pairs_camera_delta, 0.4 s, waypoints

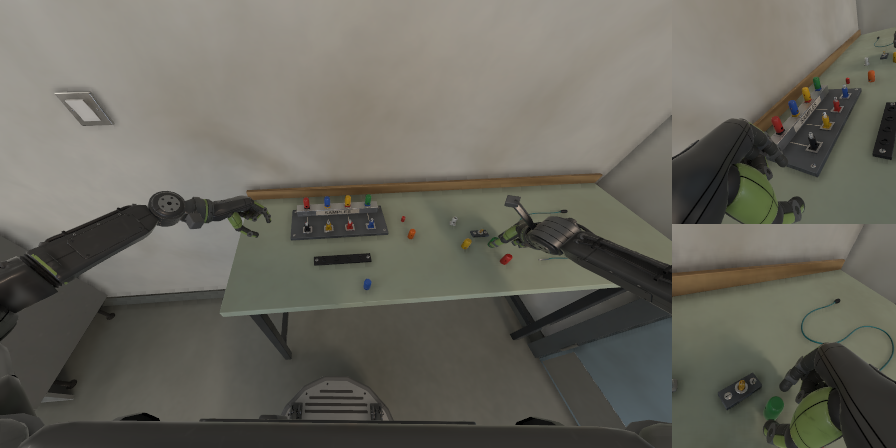R 497 48 686, -19 41 89, 82 -43 38, 21, tips 15 22 125, 15 72 125, 6 44 74, -10 40 66, -21 39 59. L -215 7 643, 45 59 67, -58 76 -29, 22, tips 15 -21 124, 15 -73 125, 6 -44 74, -10 -40 66, -21 -39 60. Base. Camera 580, 0 -66 -75

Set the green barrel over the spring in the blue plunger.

R: position x=-1 y=+3 z=+6 rotation rx=+0.1 ry=+0.2 rz=+0.0 grip=-10 thumb thumb_x=+0 thumb_y=+8 thumb_z=+0 index index_x=+0 index_y=-6 index_z=+0 middle middle_x=+0 middle_y=+0 middle_z=+0 ring ring_x=+0 ring_y=+0 ring_z=+0 little little_x=+0 little_y=+0 little_z=+0 | L: rotation rx=+0.0 ry=+0.1 rz=+0.0 thumb thumb_x=+0 thumb_y=+0 thumb_z=+0 index index_x=+0 index_y=+0 index_z=+0 middle middle_x=+0 middle_y=+0 middle_z=+0 ring ring_x=+0 ring_y=+0 ring_z=-1 little little_x=+0 little_y=+0 little_z=+0
